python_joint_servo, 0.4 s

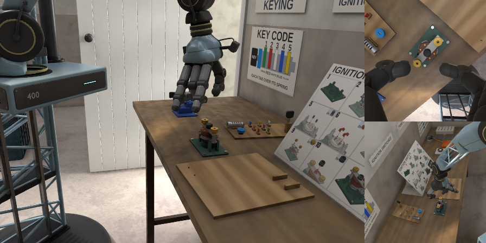R joints -54 20 -34 126 25 28 98, 563 225 156, 17 7 -98, -11 -99 -9, 46, tips 0 -36 158, 30 122 159, 0 34 161, -30 124 157. Torso joints 470. Camera 887 -555 376, -44 83 -33, 88 48 3
arm.servo_j([-0.937, 0.356, -0.591, 2.201, 0.433, 0.489, 1.710])
arm.gripper.move(0.046)
arm.move_thumb(0.000, -0.036, 0.158)
arm.move_index(0.030, 0.122, 0.159)
arm.move_middle(0.000, 0.034, 0.161)
arm.move_ring(-0.030, 0.124, 0.157)
torso.move(0.470)

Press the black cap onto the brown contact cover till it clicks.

arm.servo_j([-0.951, 0.207, -0.576, 2.317, 0.461, 0.272, 1.670])
arm.gripper.move(0.050)
arm.move_thumb(0.000, -0.038, 0.159)
arm.move_index(0.030, 0.125, 0.156)
arm.move_middle(0.000, 0.035, 0.161)
arm.move_ring(-0.030, 0.125, 0.158)
